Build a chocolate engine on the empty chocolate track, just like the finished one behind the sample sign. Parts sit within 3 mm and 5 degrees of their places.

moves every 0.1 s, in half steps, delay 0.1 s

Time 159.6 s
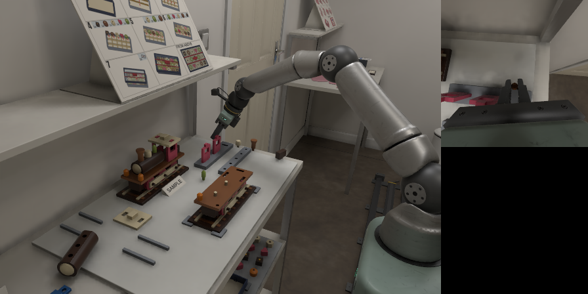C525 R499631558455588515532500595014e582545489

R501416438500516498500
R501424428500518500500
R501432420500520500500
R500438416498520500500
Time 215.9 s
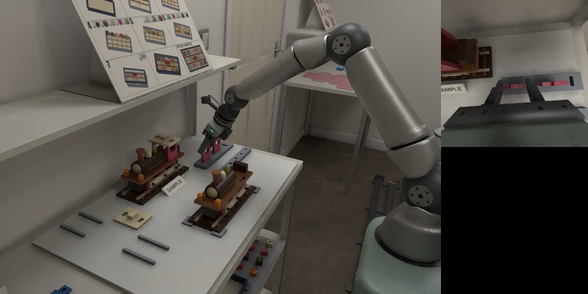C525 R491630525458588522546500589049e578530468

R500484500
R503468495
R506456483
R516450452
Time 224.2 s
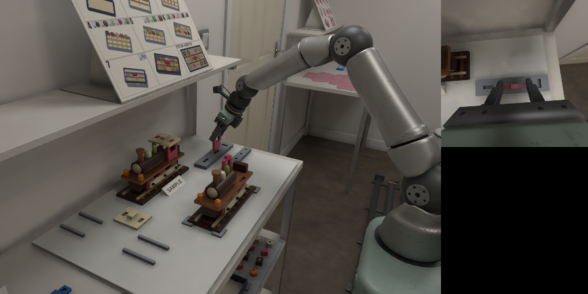C525 R501625543459588522546500589049e582531475

R508412467
R513412448
R516424434
R522436421
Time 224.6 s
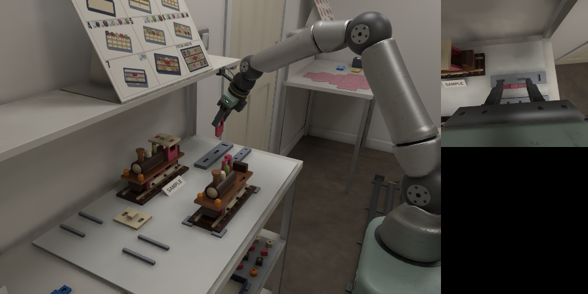C525 R503607534458588522546500589049e588523465

R524446411
R525458405
R526470401
R527482399
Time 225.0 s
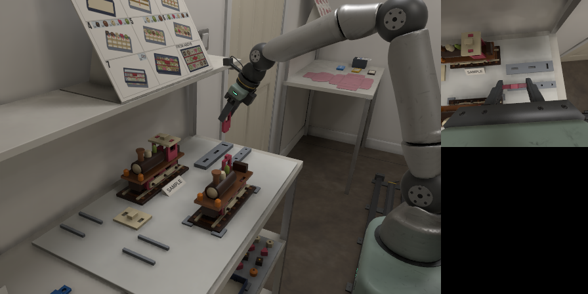C525 R508596514458588522546500589049e597513450

R527492398
R527504398
R527516399
R523534405
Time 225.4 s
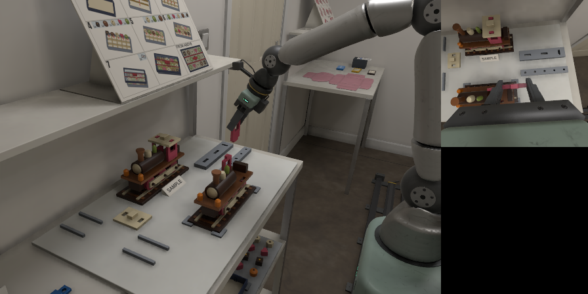C525 R514595491458588522546500589049e607507435

R522548413
R517562432
R513566454
R506556475
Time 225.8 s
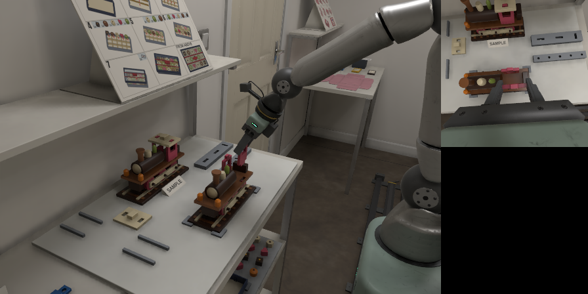C525 R519607474458588522546500589049e612506429

R503536488
R501518496
hold
hold
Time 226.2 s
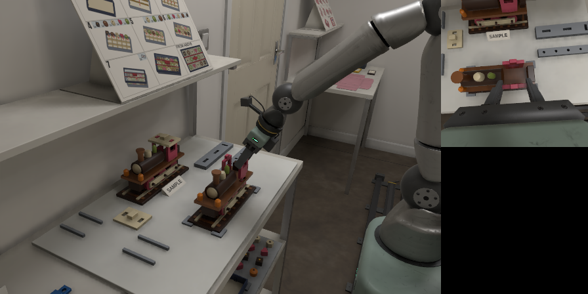C525 R519614472458588522546500589049e609506430

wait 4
R500502500
R500506502
R500508502
R500510500
R500510498
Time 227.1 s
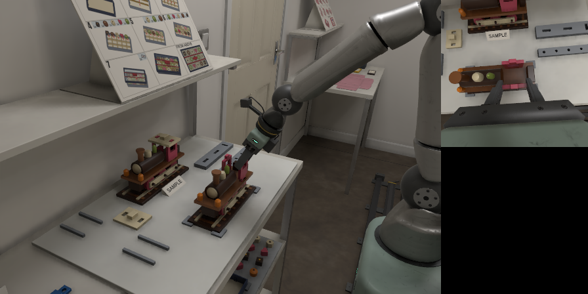C525 R519615472459588522546500589049e608506431

R500510500
R500508500
R500506500
hold
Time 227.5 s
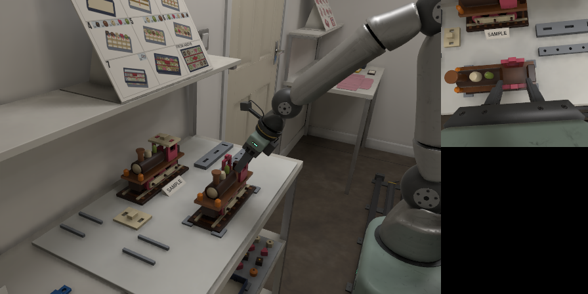C525 R519617472459588522546500589049e607507432

hold
hold
R500500500500500500510
hold
hold
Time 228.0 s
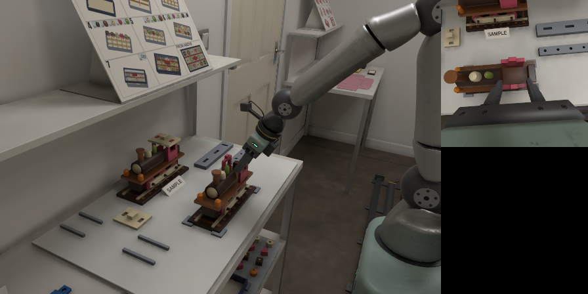C525 R519617472458588522546500589050e607507432

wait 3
R502494500
R504486499
R507476496
R508466494
